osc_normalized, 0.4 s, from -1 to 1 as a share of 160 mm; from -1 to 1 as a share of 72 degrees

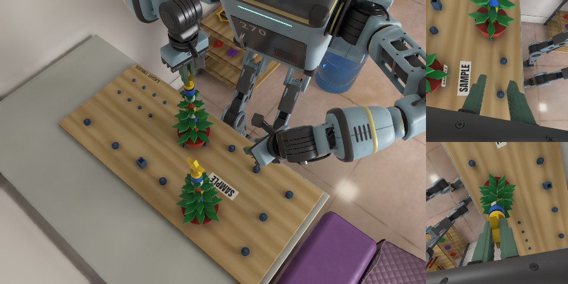R 443 -86 323, 0 0 -100, 94 -35 0, 10. L 479 141 205, -18 -54 -82, -94 34 -1, 32. Base. Camera 924 277 1007, -43 -26 -86, -51 86 -1

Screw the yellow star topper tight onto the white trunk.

[-0.003, -0.001, 0.000, -0.001, 0.001, -0.637, 1.00, 0.000, 0.000, 0.000, 0.000, 0.000, 0.000, 0.42, 0.000, 0.000, 0.000]
